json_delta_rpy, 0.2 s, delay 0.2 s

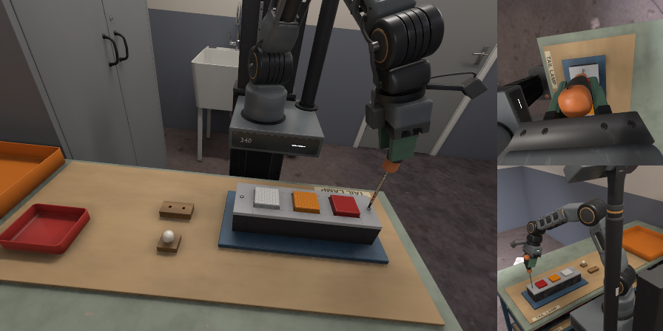R 466 236 243, -2 35 -94, 100 6 0, 33. Base. Camera 880 -28 461, -81 0 -58, -7 99 8

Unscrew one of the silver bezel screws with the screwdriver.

{"arm": {"position": {"x": -2.1, "y": 1.4, "z": 0.0}, "rotation": {"roll": 0.3, "pitch": -0.1, "yaw": -19.6}, "grip": 0.01}}
